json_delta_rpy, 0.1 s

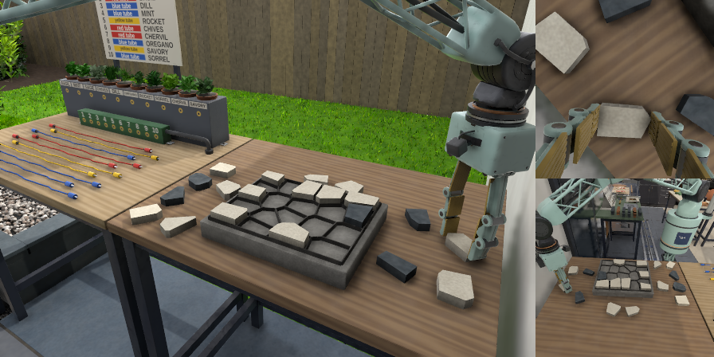R 704 -831 36, 0 0 -100, 71 70 0, 71. Camera -16 -826 472, 76 48 -44, 53 -85 -2

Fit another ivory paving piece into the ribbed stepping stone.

{"arm": {"grip": 0.34}}
